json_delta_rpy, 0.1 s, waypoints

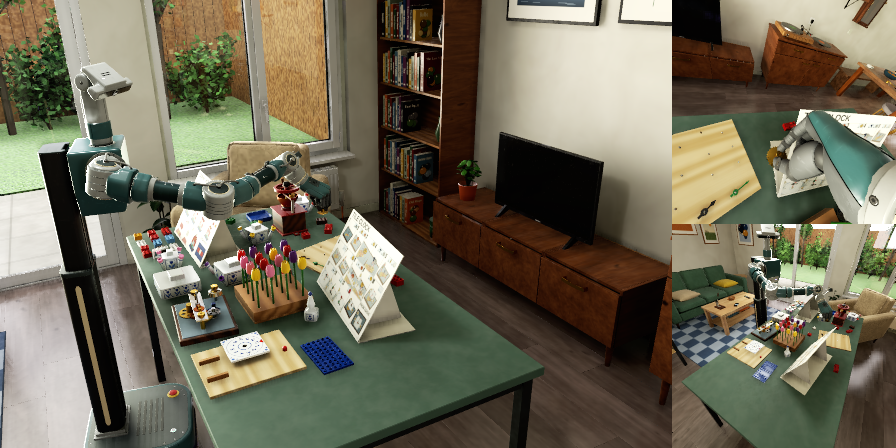R 757 -31 1022, 14 23 -96, 90 -43 3, 1, tips 15 34 125, 16 57 126, 7 43 68, -10 41 61, -22 40 55. Base. Camera 334 -1995 1787, 21 90 -38, 97 -25 -4

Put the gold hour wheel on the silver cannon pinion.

{"arm": {"position": {"x": 0.5, "y": 0.6, "z": -0.8}, "grip": 0.00, "thumb": {"thumb_x": 1.0, "thumb_y": 6.1, "thumb_z": -1.9}, "index": {"index_x": 0.8, "index_y": -5.6, "index_z": -1.6}, "middle": {"middle_x": 0.0, "middle_y": 0.0, "middle_z": 0.3}, "ring": {"ring_x": -0.1, "ring_y": -0.7, "ring_z": 0.2}, "little": {"little_x": 0.9, "little_y": 0.0, "little_z": 0.2}}, "base": {"forward": -9.8, "left": -25.2, "turn_left": 0.6}}
